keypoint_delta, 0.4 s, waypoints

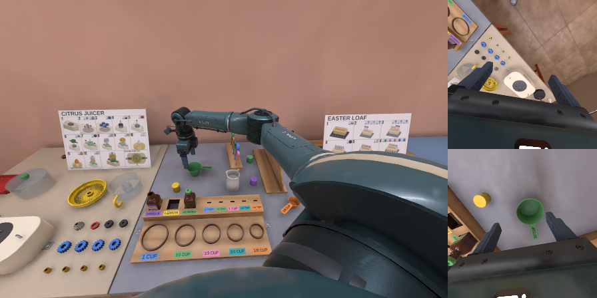R -156 455 512, 0 100 -1, 12 1 99, 88. L -505 163 3, 1 100 -1, -77 0 -64, 110. Base. Head -40 38. Camera 564, 0 61 79, 100 0 0

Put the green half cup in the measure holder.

R509518517499500502500498502 L500500500 B500500500 E500500
